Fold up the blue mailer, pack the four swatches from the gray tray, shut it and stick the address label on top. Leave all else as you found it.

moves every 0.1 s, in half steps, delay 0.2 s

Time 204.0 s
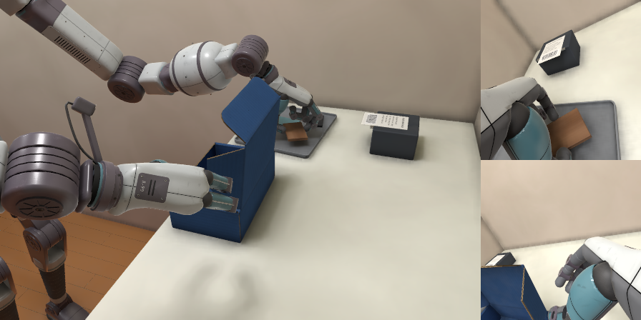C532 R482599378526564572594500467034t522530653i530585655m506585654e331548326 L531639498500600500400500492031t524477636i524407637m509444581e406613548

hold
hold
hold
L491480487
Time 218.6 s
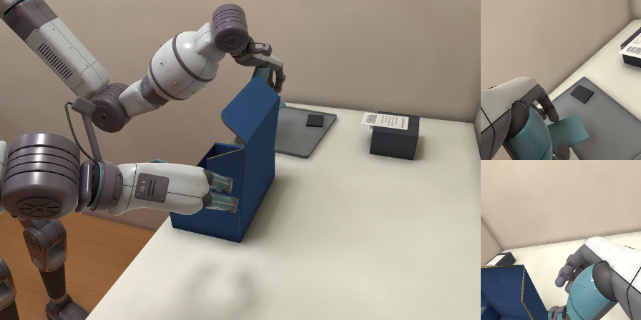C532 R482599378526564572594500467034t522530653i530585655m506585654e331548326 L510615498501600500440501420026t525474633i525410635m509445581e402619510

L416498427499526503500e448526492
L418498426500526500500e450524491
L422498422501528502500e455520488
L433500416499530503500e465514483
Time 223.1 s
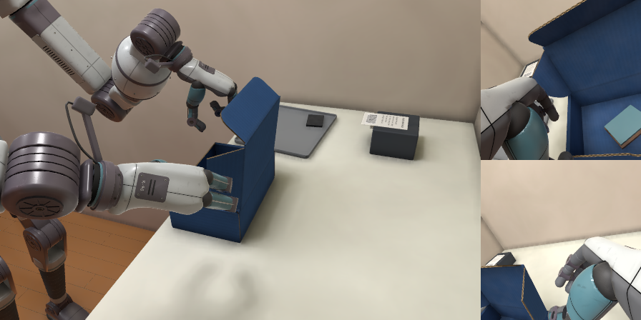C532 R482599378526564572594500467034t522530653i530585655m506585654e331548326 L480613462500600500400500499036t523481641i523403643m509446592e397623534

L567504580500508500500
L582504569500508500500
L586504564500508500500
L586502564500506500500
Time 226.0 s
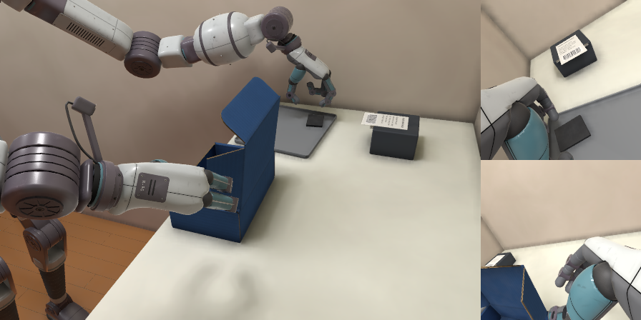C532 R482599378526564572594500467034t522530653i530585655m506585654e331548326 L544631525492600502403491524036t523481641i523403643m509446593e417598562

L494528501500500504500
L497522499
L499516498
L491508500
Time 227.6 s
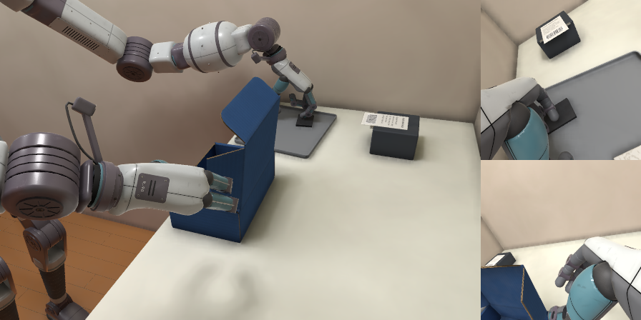C532 R482599378526564572594500466034t522530653i530585655m506585654e331548326 L531639527486599504404485524036t522481641i523402643m509446593e409603567

L541466491496500484500
L525482495497500490500
hold
hold
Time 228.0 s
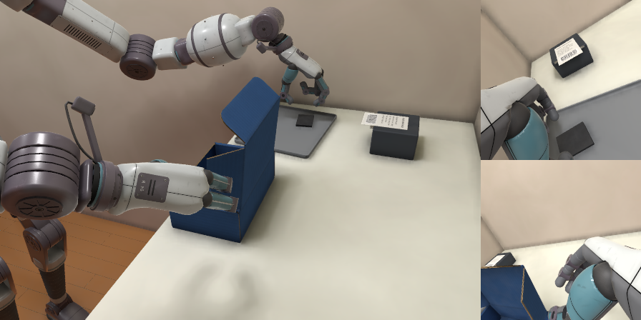C532 R482599378526564572594500466034t522530653i530585655m506585654e331548326 L541629524498600501403498524036t522481641i523403643m509446593e413601565

hold
hold
hold
L499514498
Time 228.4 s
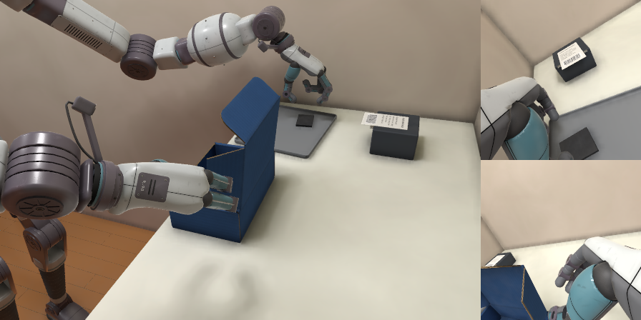C532 R482599378526564572594500467034t522530653i530585655m506585654e331548326 L543628524500600500403500524036t522481641i523403643m509446593e413601565

L497526499
L496538500
L497542499
L497542499
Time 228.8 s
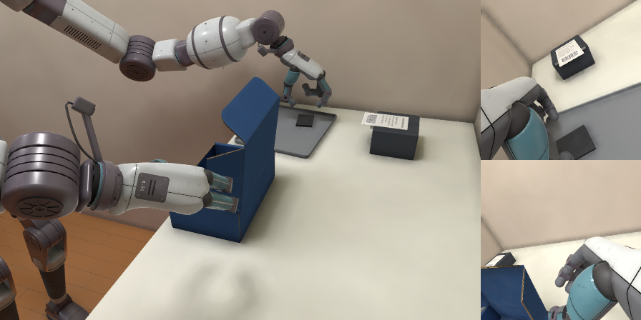C532 R482599378526564572594500466034t522530653i530585655m506585654e331548326 L542631524500600500403500524036t522481641i523403643m509446593e412602565

L498536501
L500530500
L499526498
L500522500
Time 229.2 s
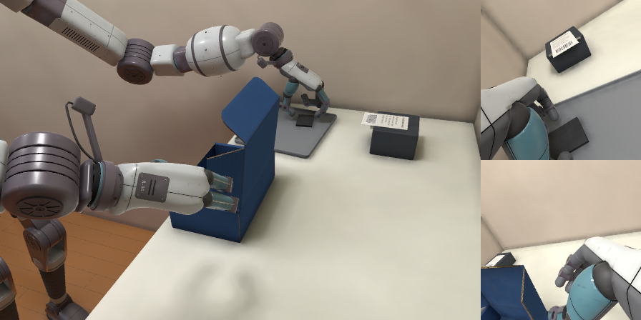C532 R482599378526564572594500466034t522530653i530585655m506585654e331548326 L542640524500600500403500524036t522481641i523403643m509446593e410604564

L500516500
L500510500
hold
hold
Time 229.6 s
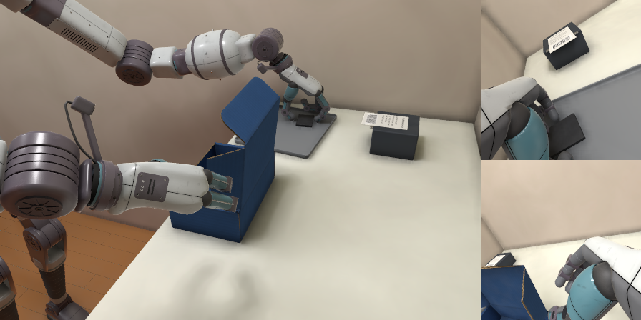C532 R482599378526564572594500467034t522530653i530585655m506585654e331548326 L542643524500600500403500524036t523481641i523402643m509446593e409605563

hold
Li500501500
L500512500t501496494i501504494
L500514500t502495492i502505492
L502516499t501495494i501504494
L501512497t501496497i501504497
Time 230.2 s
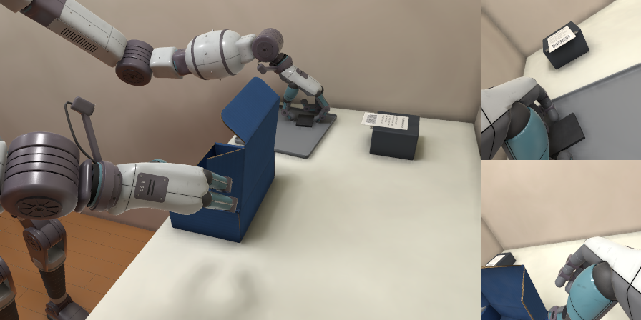C532 R482599378526564572594500466034t522530653i530585655m506585654e331548326 L542644524500600500403500524033t523479638i524406639m509446593e409605563

L499510498i500505500
hold
Lt500501502i500501500
Lt499499502i500502499m500500496
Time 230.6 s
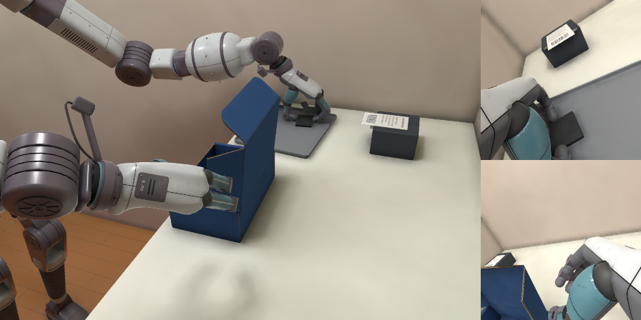C532 R482599378526564572594500467034t522530653i530585655m506585654e331548326 L542645524500600500403500524027t524474633i525409635m509446593e409605563

hold
Lt500497499i500505500m500500496
Lm500500496
Lm500500496
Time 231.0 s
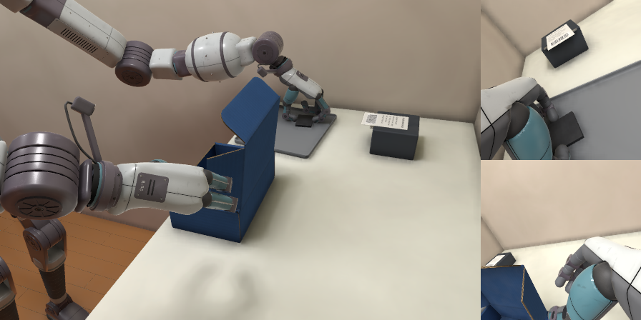C532 R482599378526564572594500466034t522530653i530585655m506585654e331548326 L542645524500600500403500524026t524474634i525410635m509446589e409605563

hold
Lm500500496
L498504501
L498500501
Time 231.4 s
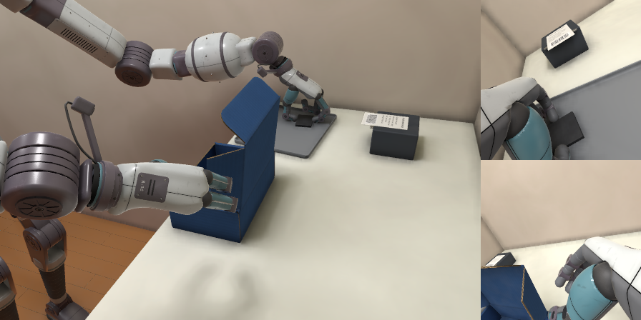C532 R482599378526564572594500467034t522530653i530585655m506585654e331548326 L542645524500600500403500524026t524474633i525411635m509445585e409605563

L500494500m500499498
L500486500
L500482500
L500480500
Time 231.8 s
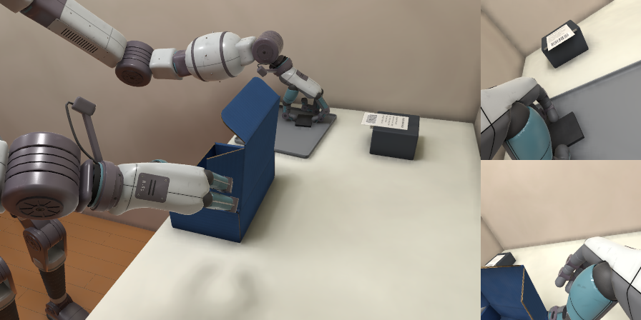C532 R482599378526564572594500467034t522530653i530585655m506585654e331548326 L542644524500600500403500524026t524474634i525411636m509445581e409605563

L500480500
L500478500
L500478500
L500476500
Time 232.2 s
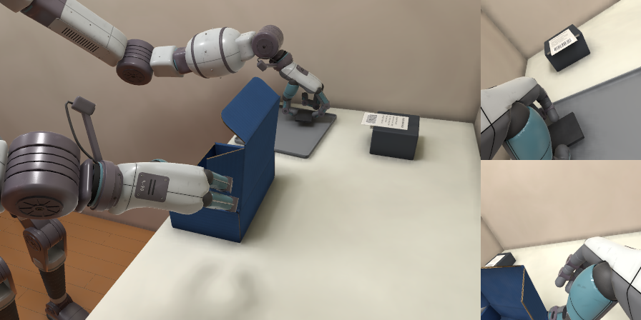C532 R482599378526564572594500467034t522530653i530585655m506585654e331548326 L542640524500600500403500524026t524474634i525411636m509444581e410604563

L500480500
hold
hold
hold
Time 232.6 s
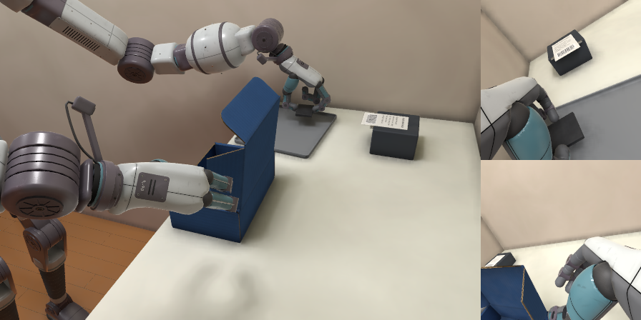C532 R482599378526564572594500467034t522530653i530585655m506585654e331548326 L542636524500600500403500524026t524474634i525411636m509444581e410603564

hold
hold
R498500501
hold
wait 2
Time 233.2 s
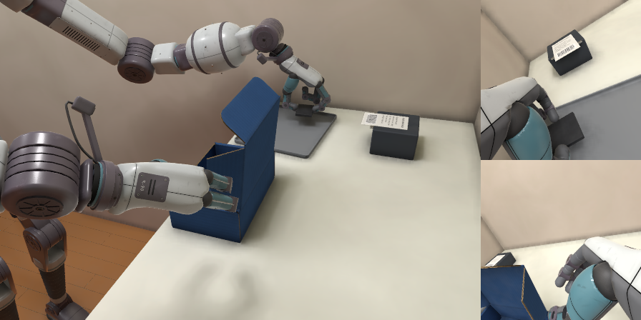C532 R482599378526564572594500467034t522530653i530585655m506585654e331548326 L542636524500600500403500524026t524474634i525411636m509444581e411603564

L490482485
L480462468
L469444448
L461434437
L453432432
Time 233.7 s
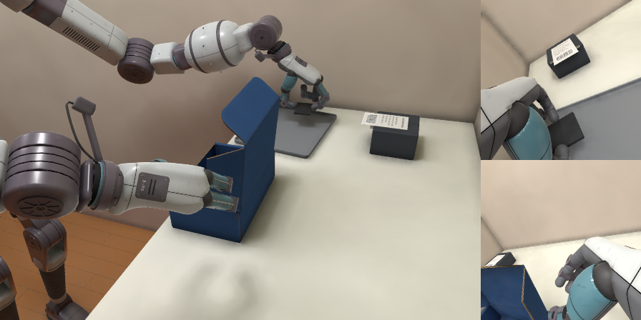C532 R482599378526564572594500467034t522530653i530585655m506585654e331547326 L540632521500600500403500524026t524474634i525411636m509444581e410603564

L446440432500498500500e497512479
L433458432501496502500
L420474434499492503500
L414486436499490503500
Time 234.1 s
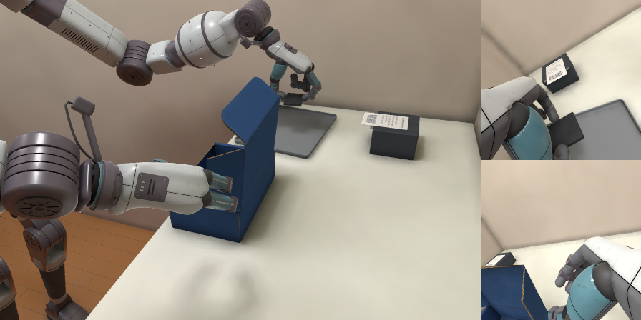C532 R482599378526564572594500467034t522530653i530585655m506585654e331548326 L530618507501600500403501524026t524474634i525411636m509444581e410605561

L411494437501490502500
L409498438501490502500
L409498438499490503500
L409498438499490503500
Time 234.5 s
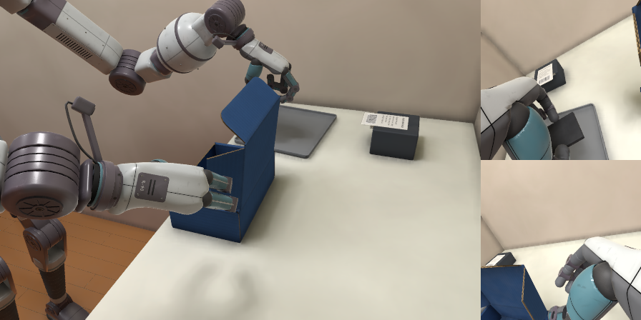C532 R482599378526564572594500467034t522530653i530585655m506585654e331548326 L512614493501600500401501517026t524474634i525411636m509444581e404612558

L412498439501490502500
L413500434501490502500
L420498430501488502500
L445496414501486502500
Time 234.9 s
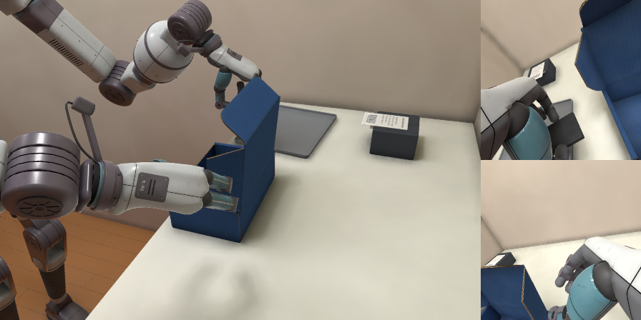C532 R482599378526564572594500467034t522530653i530585655m506585654e331548326 L493614480501600500400501509026t524474634i525411636m509444581e396618552

L474496400499486503500
L497500392499486503500
L508500390501486502500
L511496391501484502500
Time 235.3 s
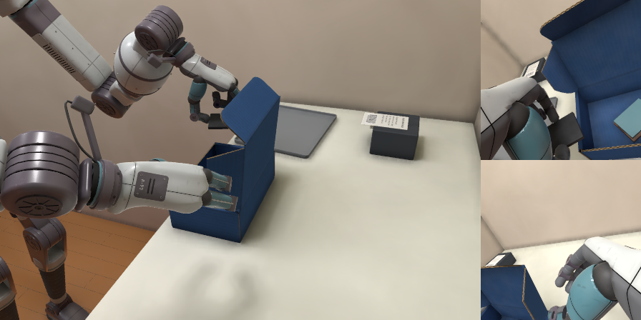C532 R482599378526564572594500467034t522530653i530585655m506585654e331547326 L481613463501600500400501499026t524474634i525411636m509444581e395622538

L511498396500484500500
L510518410499488498500e511490425
L509544429499490498500e498500451
L506566460e481512483
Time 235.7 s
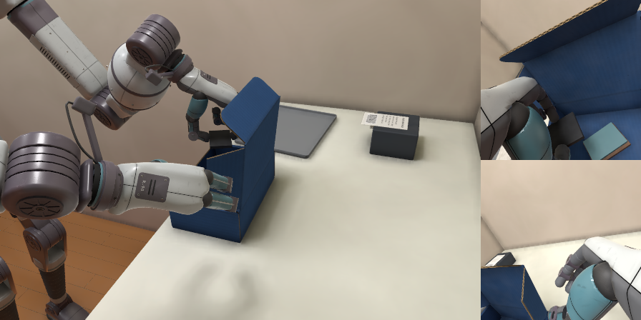C532 R482599378526564572594500467034t522530653i530585655m506585654e331547326 L483613440499600500401499488026t524474634i525411636m509444581e401620515

L502578487e471518509
L499582503
L498580505
L499564503500500500500
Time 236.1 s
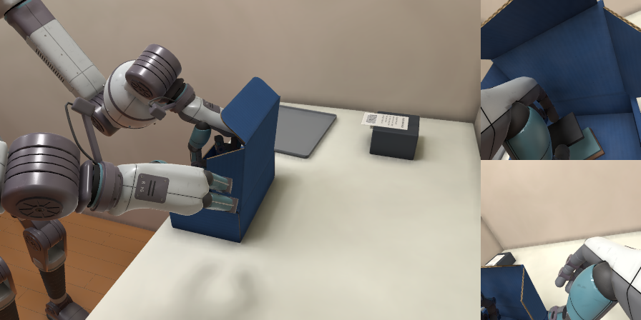C532 R482599378526564572594500466034t522530653i530585655m506585654e331547326 L484625429500600501401500483026t524474634i525411636m509444581e398622509

L500544500
L500526500
L500518500
hold
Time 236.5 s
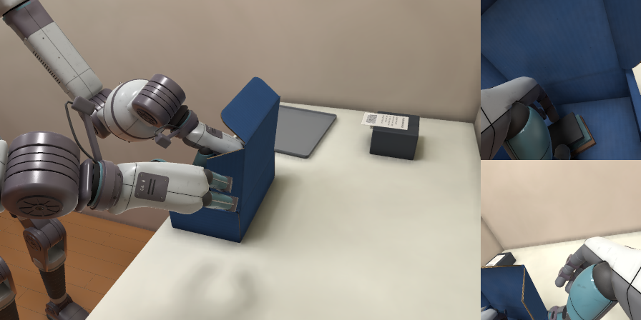C532 R482599378526564572594500466034t522530653i530585655m506585654e331547326 L484638430499600500401500483026t524474634i525411636m509444581e393625512

L498502501
hold
hold
L500500500t500498500i500503499
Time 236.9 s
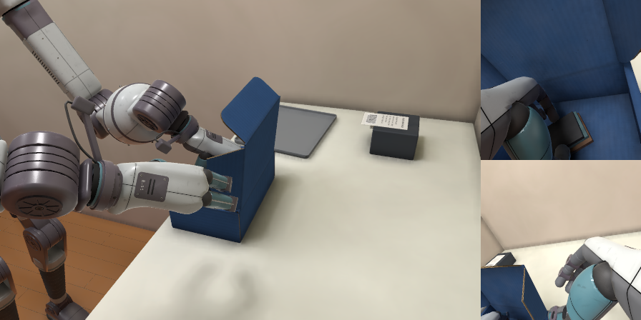C532 R482599378526564572594500467034t522530653i530585655m506585654e331547326 L484641430500600500401500483026t524474634i525411636m509444581e392625512

L500492500t500499500i500501500
L498464501t500501500i500499500
L498434501e524488494
L496414502t500503501i500496500m500501504e533482489
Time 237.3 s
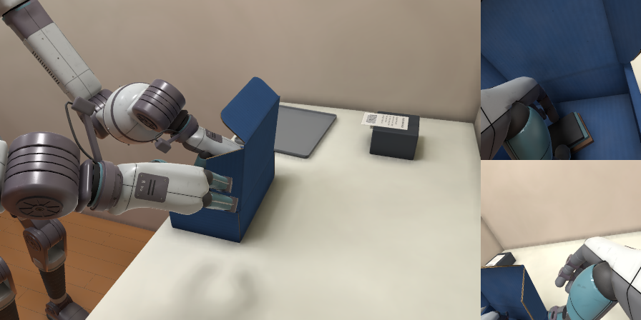C532 R482599378526564572594500467034t522530653i530585655m506585654e331548326 L484640430500600500401500483026t524474634i525411636m509444581e392625512

L496408505t498506506i499494505m500500507e532480487
L494410517500502500500t497505506i498494507m500501509
L494422538500506500500m500500507
L492454568501512502500t499501502m500500505
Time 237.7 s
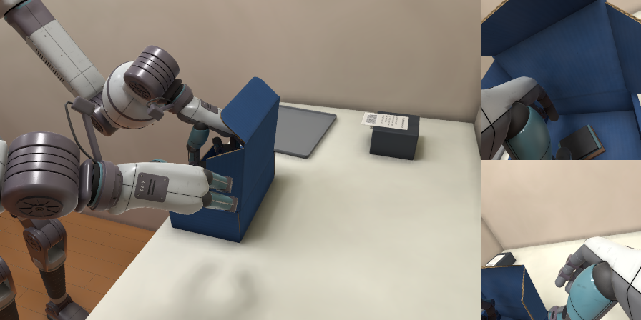C532 R482599378526564572594500467034t522530653i530585655m506585654e331548326 L483621431500600500401500483033t523478637i524405639m509445586e398622510

L491484596501516502500
L489500609501516502500
L492502610500516500500t501500500e478506608
L496502608500518500500e479500610
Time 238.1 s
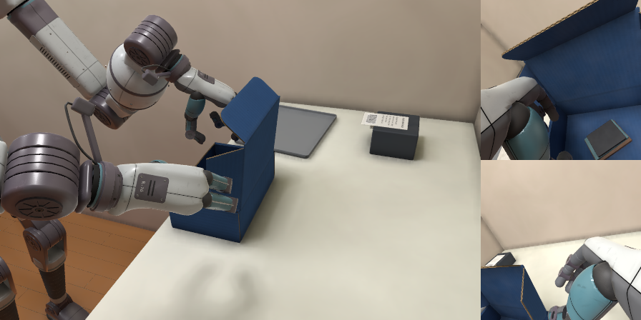C532 R482599378526564572594500467034t522530653i530585655m506585654e331548326 L481613444500600500400500491036t521480640i523403643m509445592e399622520

L502502606500518500500e476496605
L518504602501518502500
L538504598501516502500
L552506595500516500500
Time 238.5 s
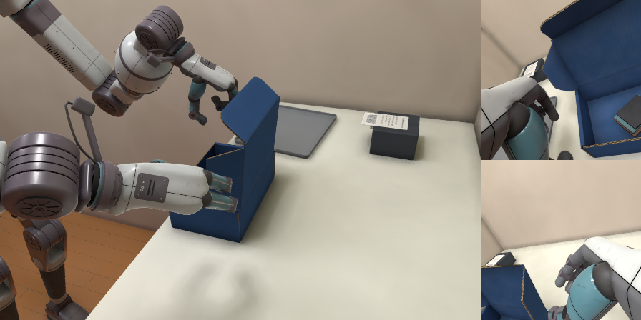C532 R482599378526564572594500466034t522530653i530585655m506585654e331548326 L480613467501600500400501504036t523480641i523403643m509445592e394622543

L559506591500516500500
L563506589500514500500
L562508587500514500500
L557518583500514500500
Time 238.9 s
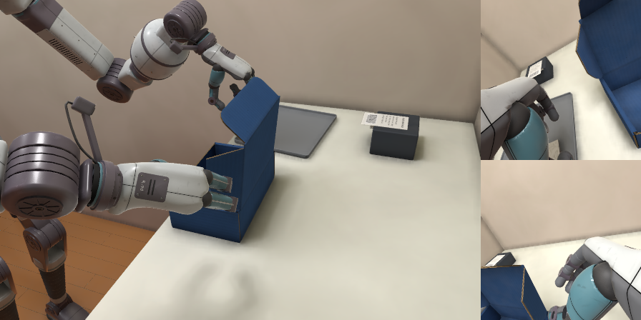C532 R482599378526564572594500466034t522530653i530585655m506585654e331548326 L492615490500600501402500518036t523480641i523403643m509445592e393618560

L551532575499514498500
L532548546
L512552518
L501536502
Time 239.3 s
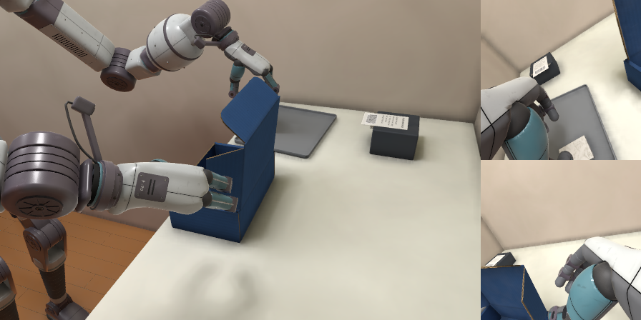C532 R482599378526564572594500466034t522530653i530585655m506585654e331548326 L504620507500600500404500528036t522480640i523403643m509445592e393612571

hold
L500500500
hold
hold
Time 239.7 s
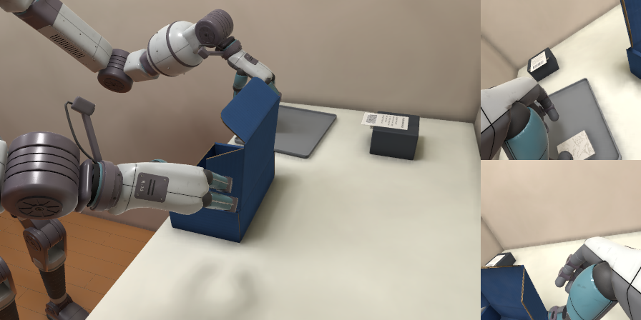C532 R482599378526564572594500466034t522530653i530585655m506585654e331547326 L505626508500600500404500528036t522480640i523403643m509445592e390614572

hold
L491512505501502506500
L481528511504502511500
L472544515505500518500
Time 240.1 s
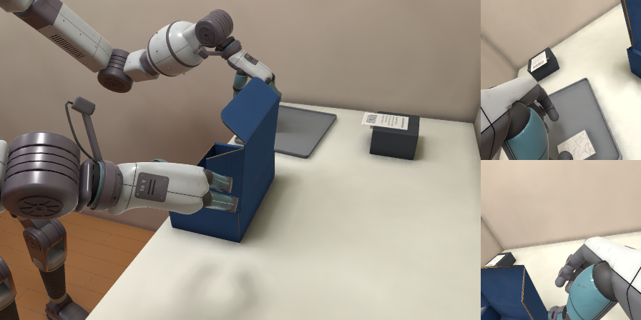C532 R482599378526564572594500467034t522530653i530585655m506585654e331548326 L504626508500600500404500528036t522480640i523403643m509445592e390614572

L467550518505500522500
L475546514504500516500
L488540507502500508500
L496530502
